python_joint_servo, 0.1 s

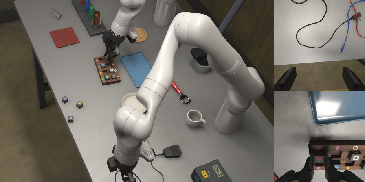R joints 27 33 -10 126 60 17 84, 418 -135 899, 26 -1 -96, 5 100 1, 19. L joints 8 44 43 80 -31 68 -141, 583 475 1006, 0 0 -100, 0 100 0, 85. Camera 879 968 2173, -31 -54 -78, -93 36 12
right.servo_j([0.477, 0.582, -0.182, 2.199, 1.054, 0.297, 1.465])
right.gripper.move(0.019)
left.servo_j([0.131, 0.765, 0.746, 1.399, -0.532, 1.182, -2.466])
left.gripper.move(0.085)

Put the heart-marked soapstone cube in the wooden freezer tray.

right.servo_j([0.485, 0.586, -0.171, 2.201, 1.064, 0.289, 1.454])
right.gripper.move(0.009)
